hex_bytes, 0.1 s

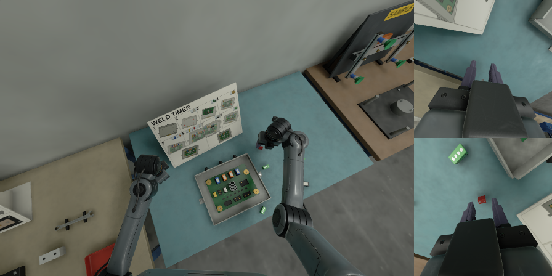R 286 810 274, 0 100 0, -99 0 11, 40. L -203 777 121, 0 100 0, 65 0 -76, 32. Base. Camera 1714, 0 93 36, 100 0 0

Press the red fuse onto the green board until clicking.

7FA7F78098018007F6936800800800800800800A9B800800800
